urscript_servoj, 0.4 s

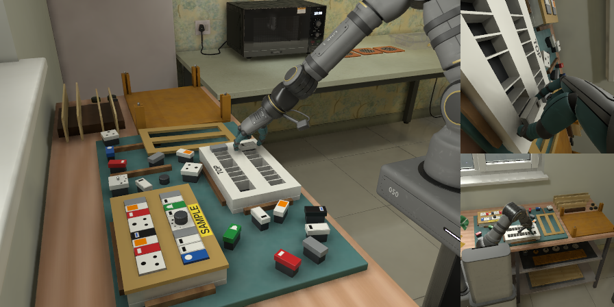R joints 87 33 40 117 -134 5 66, 383 -351 870, -5 -45 -89, 100 -2 -4, 34, tips 13 8 105, 14 71 106, 5 36 58. Torso joints 536. Base. Camera 755 488 1321, -32 -83 -46, -93 36 0
servoj([1.5136, 0.5754, 0.7043, 2.0488, -2.3386, 0.0914, 1.1472])
rq_move(149)
set_thumb([0.013, 0.008, 0.105])
set_index([0.014, 0.071, 0.106])
set_middle([0.005, 0.036, 0.058])
set_torso([0.536])
set_base([0.000, 0.000, 0.0000])

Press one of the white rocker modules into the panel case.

servoj([1.2230, 0.5400, 0.2754, 1.8349, -2.3603, -0.4497, 1.4411])
rq_move(155)
set_index([0.012, 0.070, 0.106])
set_middle([0.005, 0.036, 0.062])
set_torso([0.537])
